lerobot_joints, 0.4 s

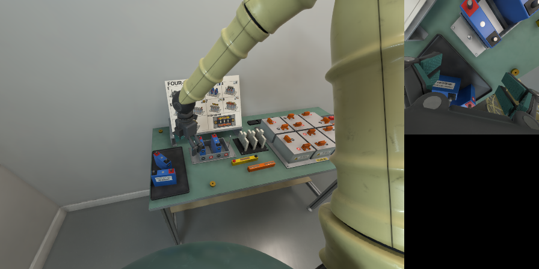R joints 143 7 30 116 -37 -40 106, 632 -25 134, 0 0 -100, -82 -58 0, 112. Torso joints 621. Base. Camera 134 -13 628, 75 -12 -65, -16 -99 0
{"j1.pos": 143.2, "j2.pos": 7.3, "j3.pos": 29.9, "j4.pos": 115.7, "j5.pos": -37.2, "j6.pos": -39.7, "j7.pos": 106.1, "grip.pos": 100, "t1.pos": 620.7, "forward.pos": 0.0, "left.pos": 0.0, "turn_left.pos": 0.0}

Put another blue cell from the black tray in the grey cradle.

{"j1.pos": 141.8, "j2.pos": 7.0, "j3.pos": 41.2, "j4.pos": 118.6, "j5.pos": -44.1, "j6.pos": -43.8, "j7.pos": 88.1, "grip.pos": 100, "t1.pos": 619.4, "forward.pos": 0.0, "left.pos": 0.0, "turn_left.pos": 0.0}
